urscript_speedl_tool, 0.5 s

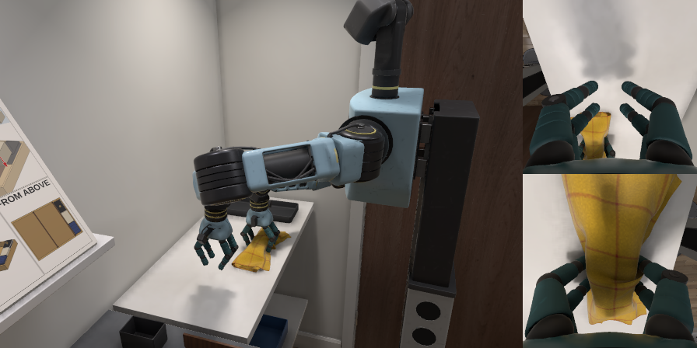R -21 685 1103, 0 100 0, 92 0 -39, 52, tips 18 -31 131, 19 36 131, -19 36 131, -19 -32 131. L -140 602 894, -7 100 2, -94 -7 35, 31, tips 18 23 131, 19 -24 131, -19 -23 131, -19 23 131. Base. Camera 702, -1 37 93, 100 3 0

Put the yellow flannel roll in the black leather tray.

speedl(in_tool([0.000, 0.001, -0.026, 0.00, 0.00, 0.00]), a=5) # right
rq_move(171) # right
set_thumb([0.000, 0.000, 0.000]) # right
set_index([0.000, 0.000, 0.000]) # right
set_middle([0.000, 0.000, 0.000]) # right
set_ring([0.000, 0.000, 0.000]) # right
speedl(in_tool([0.000, 0.000, 0.000, 0.00, 0.00, 0.00]), a=5) # left
rq_move(185) # left
set_thumb([0.000, 0.000, 0.000]) # left
set_index([0.000, 0.000, 0.000]) # left
set_middle([0.000, 0.000, 0.000]) # left
set_ring([0.000, 0.000, 0.000]) # left
set_base([0.000, 0.000, 0.000])
